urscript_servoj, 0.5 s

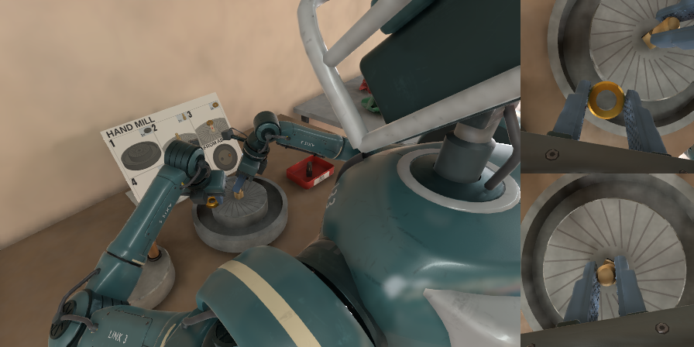R joints 55 23 -52 100 -127 89 14, 518 -39 128, 32 31 -90, 69 -72 -1, 17. L joints 59 29 -54 108 -121 91 20, 490 59 153, 32 -31 -90, -69 -72 0, 34. Torso joints 379. Base. Camera -28 276 624, 65 -48 -59, -62 -78 -6
servoj([0.9676, 0.3986, -0.9111, 1.7451, -2.2137, 1.5518, 0.2514]) # right
rq_move(217) # right
servoj([1.0232, 0.5067, -0.9430, 1.8916, -2.1165, 1.5822, 0.3427]) # left
rq_move(176) # left
set_torso([0.379])
set_base([0.000, 0.000, 0.0000])

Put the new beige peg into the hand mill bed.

servoj([0.9388, 0.3950, -0.9085, 1.7385, -2.2381, 1.5362, 0.2378]) # right
rq_move(252) # right
servoj([1.0251, 0.5062, -0.9421, 1.8923, -2.1152, 1.5842, 0.3436]) # left
rq_move(255) # left
set_torso([0.378])
